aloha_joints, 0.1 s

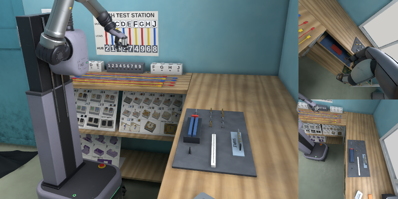R joints 159 -4 83 117 -64 -68 114, 257 165 249, 0 0 -100, 100 0 0, 18, tips 12 18 105, 13 60 105, 6 37 63, -8 34 56. Torso joints 683. Base. Camera 940 -1135 537, -35 86 -37, 93 37 -3
[2.781, -0.070, 1.443, 2.037, -1.113, -1.192, 1.983, 0.22, 0.012, 0.018, 0.105, 0.013, 0.060, 0.105, 0.006, 0.037, 0.063, -0.008, 0.034, 0.056, 0.683, 0.000, 0.000, 0.000]

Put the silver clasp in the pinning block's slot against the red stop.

[2.778, -0.069, 1.439, 2.037, -1.115, -1.190, 1.980, 0.22, 0.012, 0.018, 0.105, 0.013, 0.060, 0.106, 0.006, 0.037, 0.063, -0.008, 0.034, 0.056, 0.683, 0.005, -0.001, 0.002]
